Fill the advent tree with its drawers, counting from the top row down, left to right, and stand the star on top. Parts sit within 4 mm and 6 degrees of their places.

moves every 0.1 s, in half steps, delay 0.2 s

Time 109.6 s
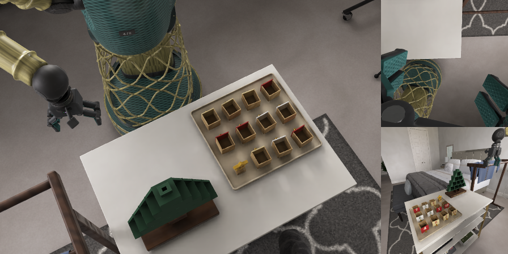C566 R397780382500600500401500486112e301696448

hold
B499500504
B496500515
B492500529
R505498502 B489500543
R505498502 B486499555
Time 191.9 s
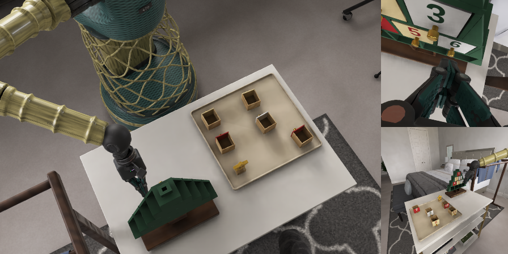C566 R439829345520590461411500455000e320738403

R591514554500498500540e588466480
R597514548500498500540e599468479
R596512547500498500539e602474481
R595512545e601478484
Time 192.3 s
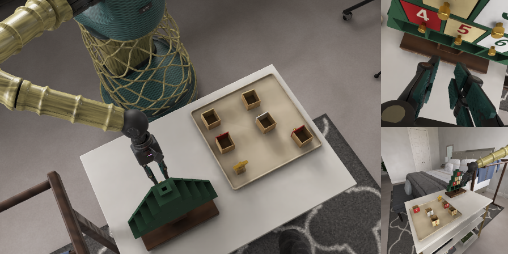C566 R454832357521590461412500453040e331734401

R599512543e603482488
R599512543500498500500e602486490
R597512544e601492493
R595512545501498497500
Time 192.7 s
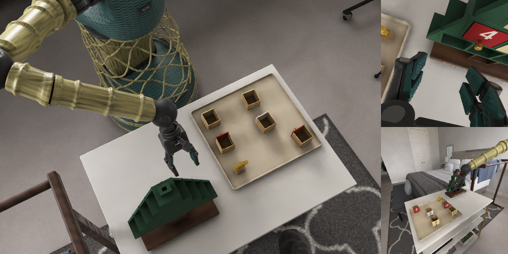C566 R475835366520590461412499453066e354728397

R594512543501498497500
R597512544e602500504
R597512544500496500500e598506506
R597514544e597508508
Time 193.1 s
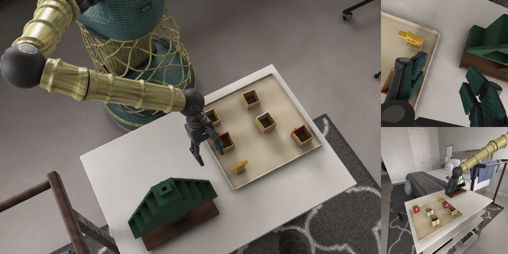C566 R493837375521590462412500452066e377726397

R597512544e597510513
R596512542499498498500e595512516
R597512544e594516519
R597512544e590518521
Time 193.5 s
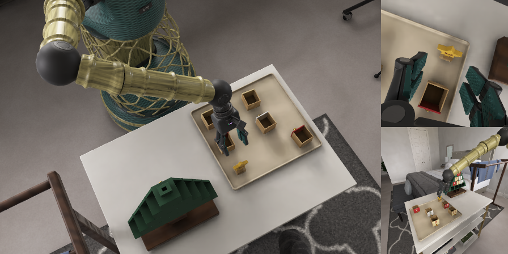C566 R517840385521590462413500450066e399728399

R595512545499498498500e589520523
R594512543e588522526
R596512542500498500500e587526529
R596514542500496500500e585528532
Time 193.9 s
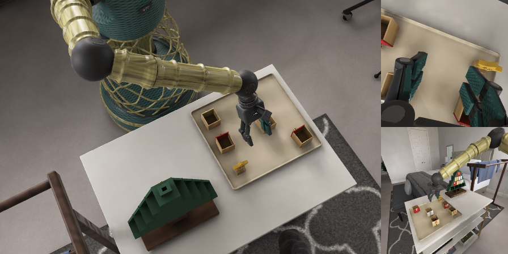C566 R539843395522590462414500449066e420732404

R594514543e581530534
R590512543e577532536
R580512537e568530534
R566516530e556530528
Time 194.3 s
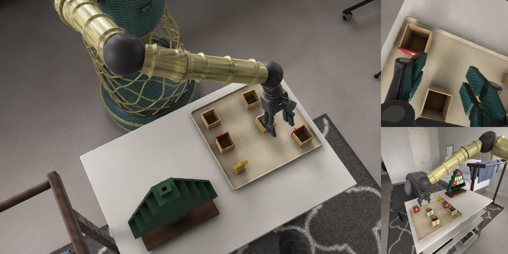C566 R557846403522590463414499448066e439738411

R548518521
R528520513
R512510505
hold
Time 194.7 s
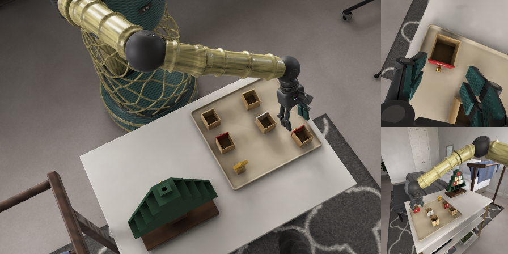C566 R573850410522590462415499448066e452745417

hold
R500500500
R502502499
R503514496
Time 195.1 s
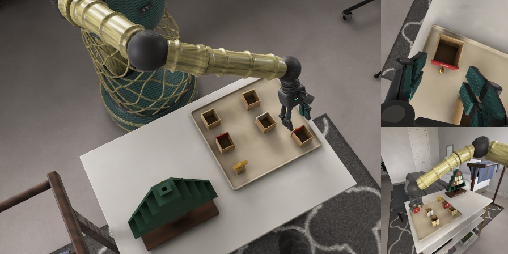C566 R573851411523590462415500448066e454746418

R505526496
R505538496500502500500
R503544496e509530496
R501540497
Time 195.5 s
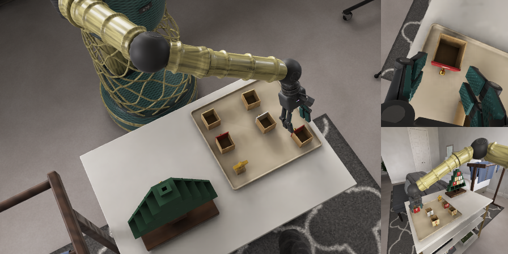C566 R574855410523590462415500448066e455748418

R499532498
R500516500
hold
hold
